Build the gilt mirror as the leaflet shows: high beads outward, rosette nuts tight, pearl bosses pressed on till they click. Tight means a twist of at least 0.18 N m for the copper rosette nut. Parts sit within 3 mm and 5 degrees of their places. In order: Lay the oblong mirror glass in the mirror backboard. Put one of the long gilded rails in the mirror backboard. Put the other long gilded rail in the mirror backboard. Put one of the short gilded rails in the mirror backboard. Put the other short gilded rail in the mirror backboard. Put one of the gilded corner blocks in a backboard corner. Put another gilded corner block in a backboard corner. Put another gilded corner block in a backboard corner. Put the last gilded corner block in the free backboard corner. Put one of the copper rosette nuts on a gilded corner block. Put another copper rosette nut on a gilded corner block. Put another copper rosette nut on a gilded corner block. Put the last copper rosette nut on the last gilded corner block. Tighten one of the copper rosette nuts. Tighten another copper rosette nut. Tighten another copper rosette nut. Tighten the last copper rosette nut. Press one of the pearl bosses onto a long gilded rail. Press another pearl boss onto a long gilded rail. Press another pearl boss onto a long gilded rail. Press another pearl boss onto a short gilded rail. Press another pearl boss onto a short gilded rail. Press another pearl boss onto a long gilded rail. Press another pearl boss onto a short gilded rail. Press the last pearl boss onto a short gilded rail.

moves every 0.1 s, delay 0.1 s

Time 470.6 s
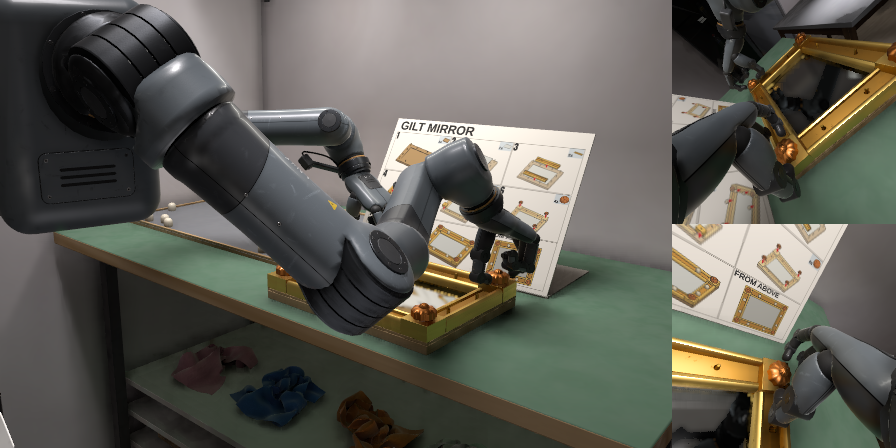C514 R568583500501600501588499548026t517516608i527575609m506543572r487540563e506551407 L516584550499600502426498568026t518483607i527425609m506456571r487460563e412531568

R500499502501451500500m500500502 L498499501500452498500
R501499501501451501500 L498499500500452498500e486526488
R501499501501450501500 L499499499500451498500
R501499502501450501500 L499499499501449498500
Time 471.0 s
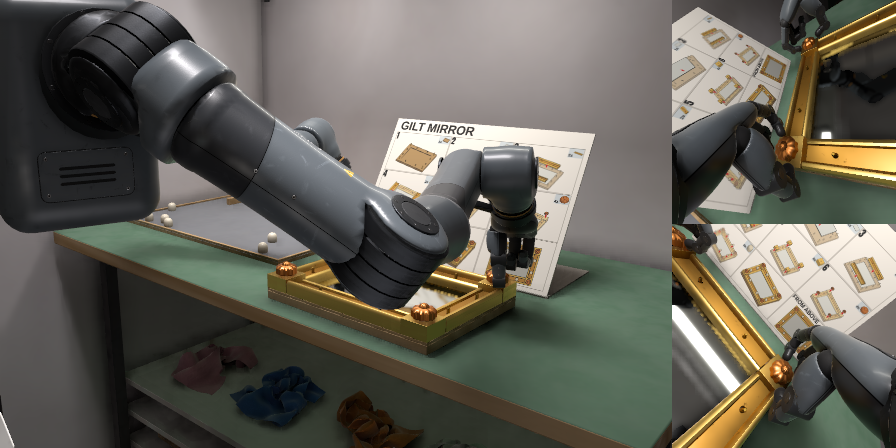C514 R568583500501600501532499595025t517517608i527575609m506544575r487540566e513541401 L514584550500600501400500501026t518483607i527425609m506456575r487460566e402537567

R500500503501449501500 L499500499501449499500
R498501503501450501500 L499501498501451499500
R498500503501466501500 L499501499501466499500
R499499502501487501500 L500499499
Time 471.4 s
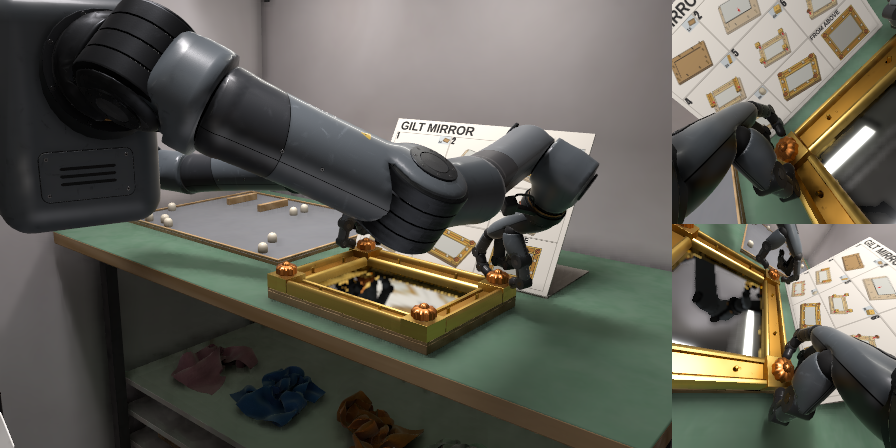C514 R568584501500600501458499591026t517517608i527575609m506544575r487540566e519532417 L514585550500600501426501432026t518483607i527425609m506456575r487460567e408550556

R499499500 L500498499501497499500
R499499499500500500500
L500499499501500500500
L500500500
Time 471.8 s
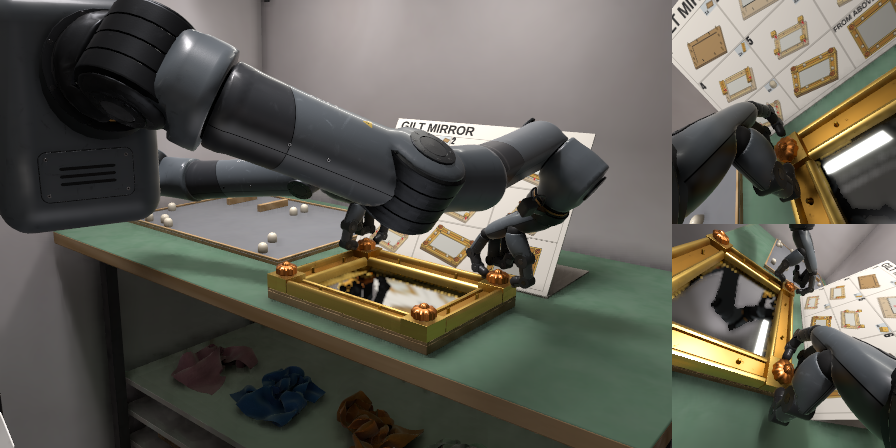C514 R567584501499600502448498585025t517517608i527575609m506544575r487540566e520530422 L514584550502600502435502424026t518483607i527425609m506456575r487460567e410551554

Rt501502500i500498500 Lt500498500i500502500
Rt500508500i499493500 L500500500t499493500i499507500
R499500501t500509500 Lt499490500i499509500
Rt501504499i500496498m500500499r500500499 Lt500497500i500503499m500500499r500500499
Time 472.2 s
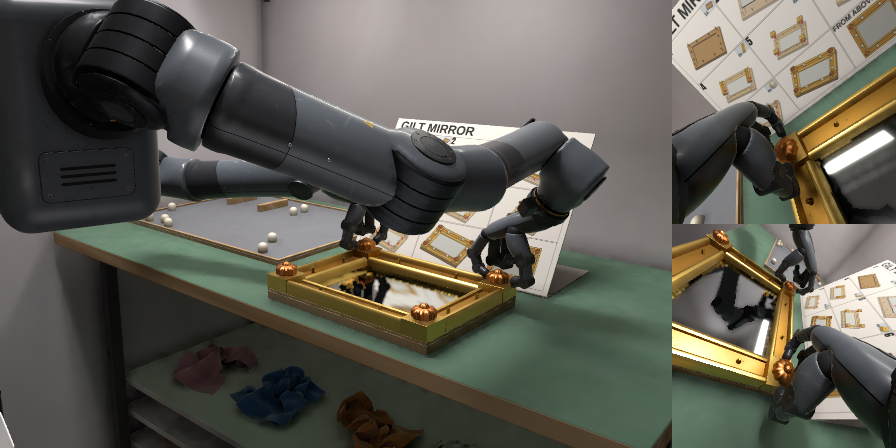C514 R568584502499600501448498585022t517520608i526573609m506544575r487540566e520530422 L514584550501600503435503424022t517481607i526428609m506456575r487460567e410551554

R500500499500501500500t501507497i499492495m500500497r500500497 L500500500500501500500t501493498i499507496m500500497r500500497
R501500499500509500500t501509496i499489495 L501500500500509500500t502487495i499513493
R501499499500520500500t501505498i500493497m500500497r500500497 L501499500500520500500t502485495i499514494m500500497r500500497e487490514
R501498498500533500500t501509498i499489497m500500497r500500497 L501499501500533500500t502483494i499515494m500500497r500500497
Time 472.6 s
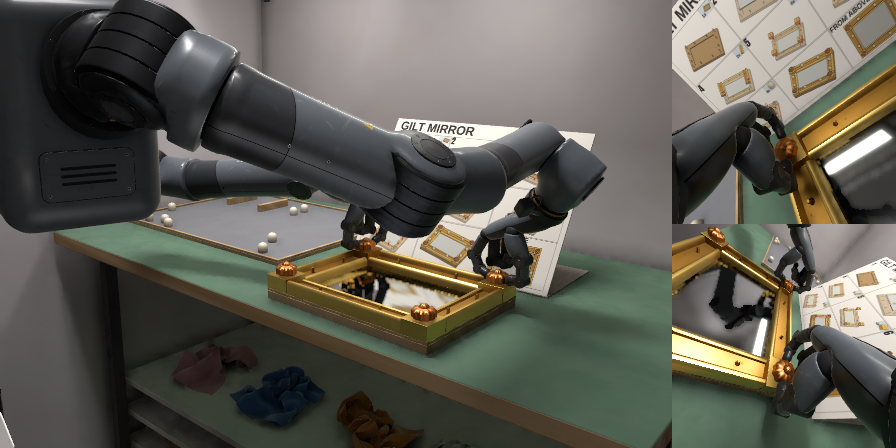C514 R567584502499600501453498588015t517525607i526570608m506544572r487540564e519531420 L514584550501600502431503428017t517477607i526431608m506456572r487460564e409551555

R502499497500544500500t502511497i499488496m500500497r500500497 L502499501500545500500t502483494m500500497r500500497
R502499497500549499500t502513496i499486495m500500497r500500497 L502500500500550500500i499516493m500500497r500500497
R501499498500550499500t502514495i499485494m500500497r500500497e485520474 L502500499500551500500m500500497r500500497
R501498499502541500500m500500497 L502500498499541500500
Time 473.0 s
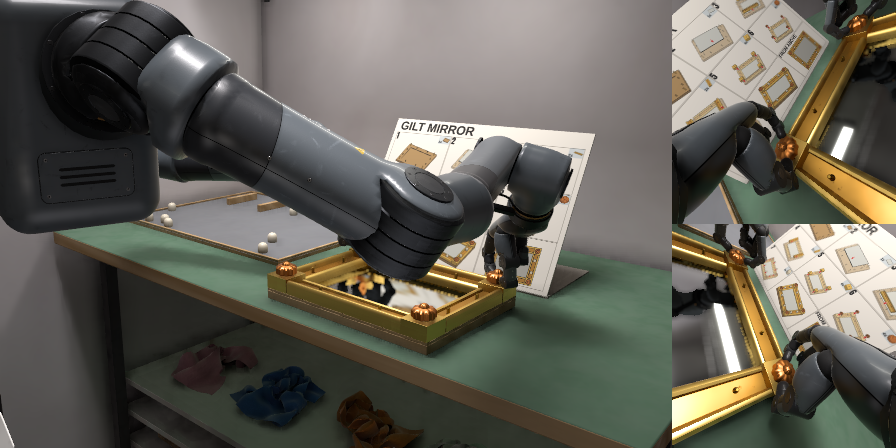C514 R568584501500600501512499599014t517526607i526569608m506544569r487540560e516537404 L514584550501600502402501481016t519476608i526430609m506456568r487459560e402542564

R501498499502521500500m500500497r500501498 L501500498499521499500m500500497r500499498
Ri499485493m500500497
hold
Rm500501498r500501499 L500500500500501500500m500499498r500499499
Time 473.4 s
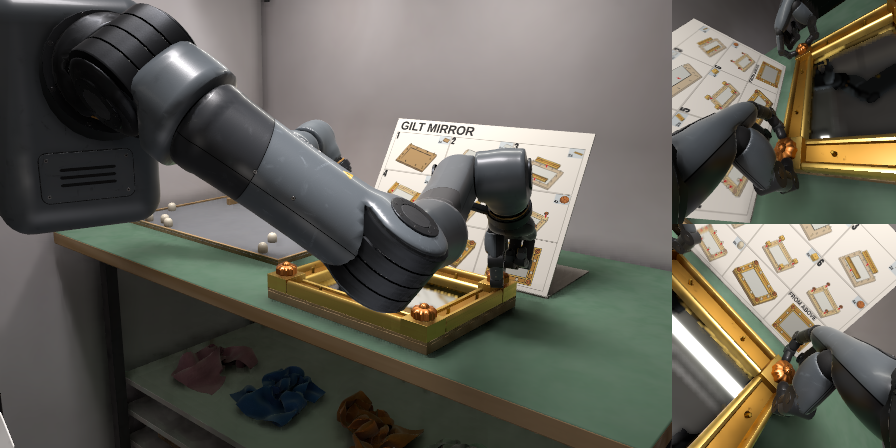C514 R567584501500600502548498588014t516526607i526569609m506544565r487541558e512543400 L515584550502600501402501517016t519476608i526431609m506456565r487459558e402535568

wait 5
L500500499t499483493
hold
hold
L501500499500509500500
L501500499500517501500
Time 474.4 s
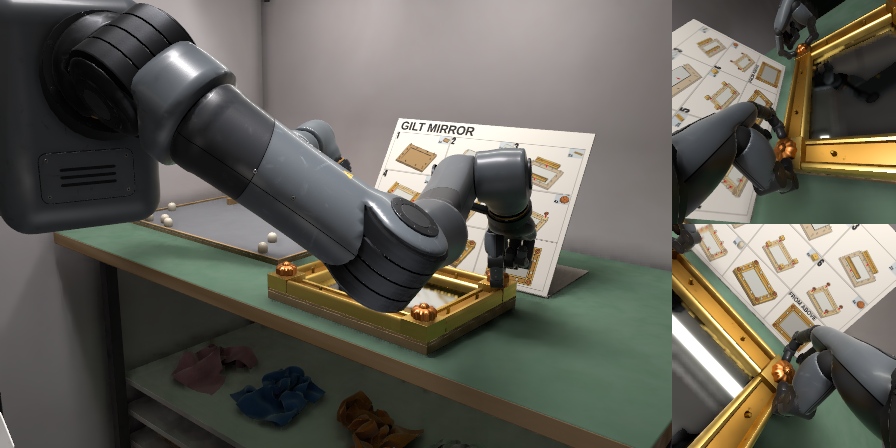C514 R567584501500600502548498588015t516526607i526569609m506545563r487542557e512543400 L515584550502600501402501518016t518476607i526431609m506455563r486458557e402535568

L501500499500519500500
L501500499500520500500
L501501499500521500500
R500500500 L500500500500492500500
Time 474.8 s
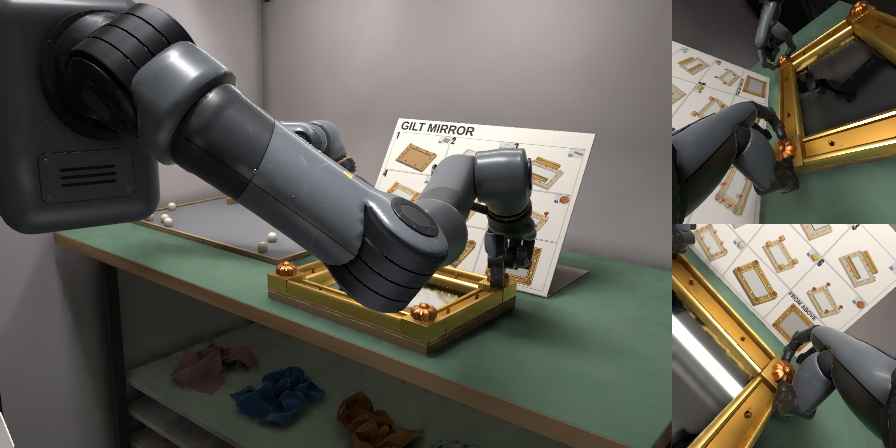C514 R567584501500600502548498588015t516526607i526569609m506545563r487542557e512543400 L515584550501600501409500542017t519476608i526431609m506455563r486458557e405532569

hold
hold
hold
hold
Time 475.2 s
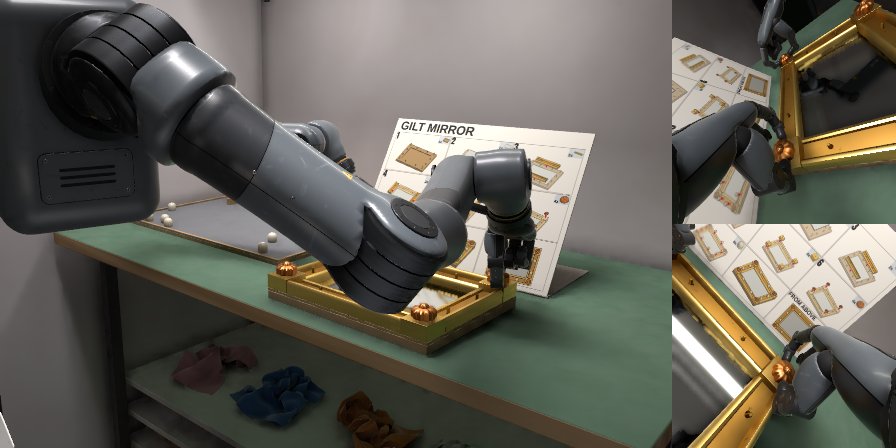C514 R567584501500600502548498588015t516526607i526569609m506545563r487542557e512543400 L515584549501600501407501536016t515476608i526431608m506455563r486458557e404532569

L501500503500506500500
L502500504500510500500
L502501504500511500500
L502501503501511499500
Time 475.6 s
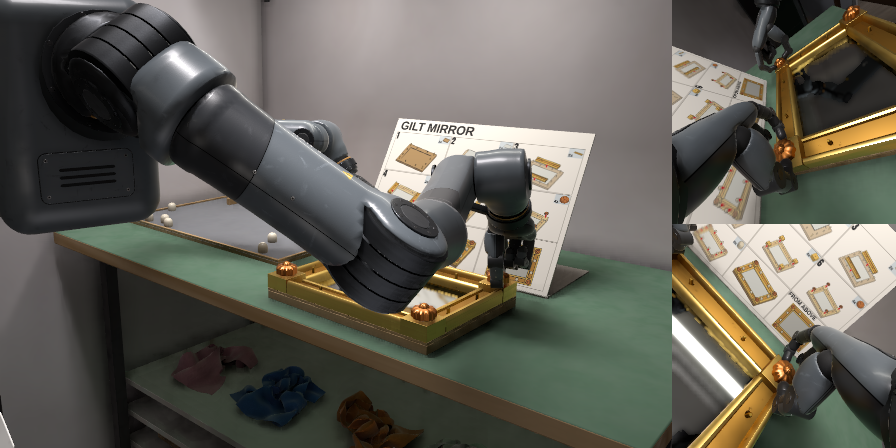C514 R567584501500600502548498588015t516526607i526569609m506545563r487542557e512543400 L515584550501600500410501544017t518476608i526431609m506455563r486458557e405531570

R500500500500500500500 L500500500500498500500
hold
R500500500
hold
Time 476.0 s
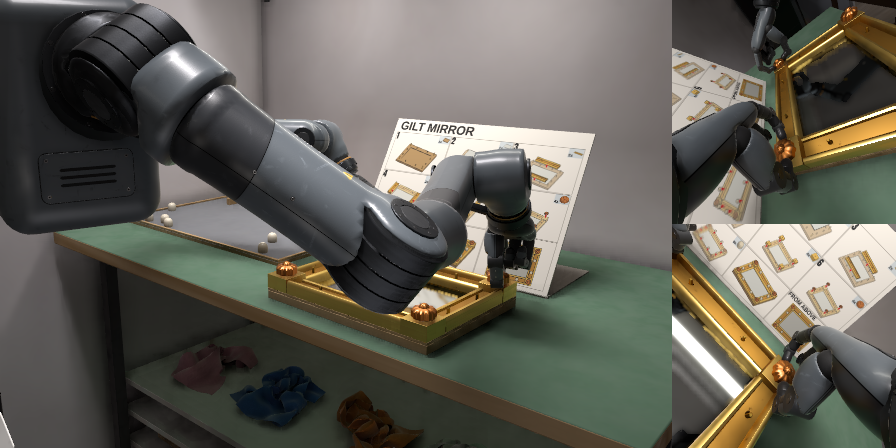C514 R567584501500600502548498588015t516526607i526569609m506545563r487542557e512543400 L515584550501600500410501544017t518476608i526431609m506455563r486458557e405531570

hold
R500500500500508500500t503511496i499488495r500501499
R500500500500516500500t503507498i499492497m500501499
R500500499500519500500t503504499i500494498
R500501499500519500500
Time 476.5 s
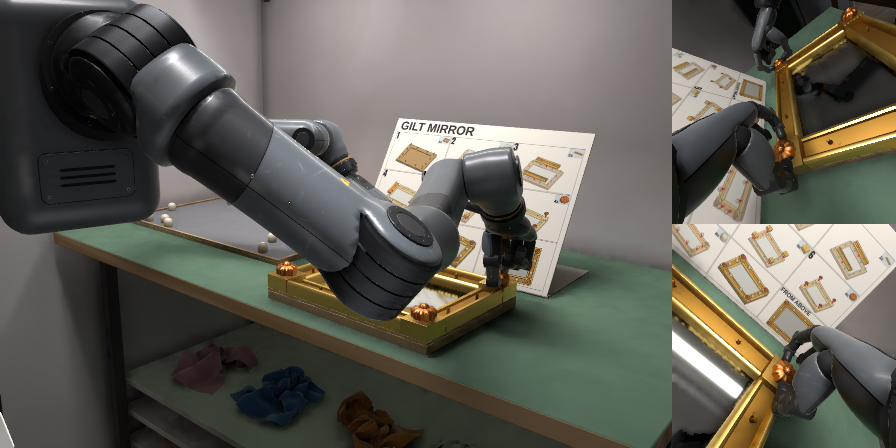C514 R567584501501600502561498579016t517525607i526569609m506545562r486543556e511545400 L515584550501600500410501544017t518476608i526431609m506455563r486458557e405531570

R500501499500519500500t502505498m500499501
R499501499500519500500t501506498
R499501500500519500500
R499500500500518500500
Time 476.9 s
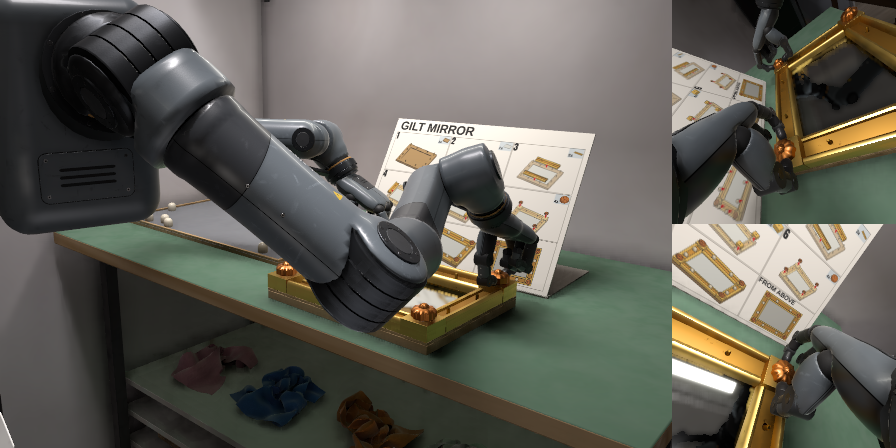C514 R567584500501600503581498558016t518524607i526569609m506545563r486543556e508549403 L515584550501600500410501544017t518476608i526431609m506455563r486458557e405531570

R499500500500518500500
R499500500499519500500
R499500500499519500500
R499500500500519500500
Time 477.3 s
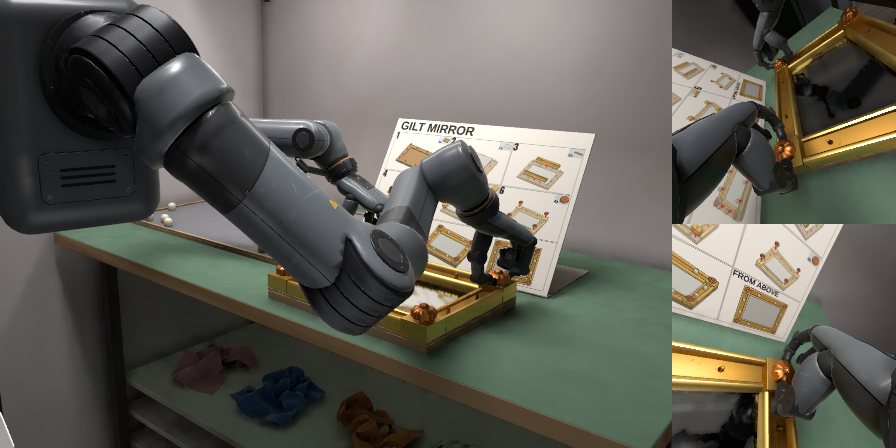C514 R567584500501600502595498532016t517524607i526569609m506545563r486543556e506552408 L515584550501600500410501544017t518476608i526431609m506455563r486458557e405531570

R499500500500519500500
R499500500500518500500
R499500500500518500500e499500516 Lt499482493i499516493
R499500500499518500500
